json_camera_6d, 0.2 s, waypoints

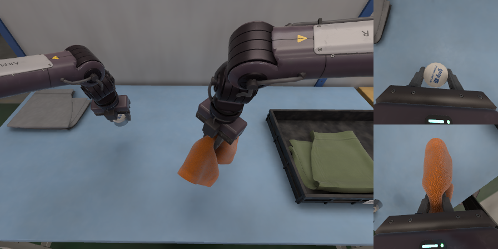R 69 44 512, -11 58 81, 71 61 -34, 26. L -250 -25 691, -4 39 92, 99 -8 8, 54. Base. Head 0 49. Camera 647, 0 -66 -76
{"right": {"position": [0.069, 0.044, 0.512], "rotation": [0.696, -0.540, 0.474, 0.711, 0.615, -0.342], "gripper": 0.026}, "left": {"position": [-0.250, -0.025, 0.691], "rotation": [-0.100, -0.919, 0.380, 0.994, -0.076, 0.077], "gripper": 0.054}, "base": [0.000, 0.000, 0.000], "head": [0.001, 0.851]}

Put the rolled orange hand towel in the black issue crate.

{"right": {"position": [0.087, 0.041, 0.511], "rotation": [0.620, -0.589, 0.518, 0.776, 0.558, -0.294], "gripper": 0.024}, "left": {"position": [-0.241, -0.023, 0.687], "rotation": [-0.088, -0.920, 0.382, 0.996, -0.068, 0.066], "gripper": 0.051}, "base": [0.000, 0.000, 0.000], "head": [0.002, 0.851]}
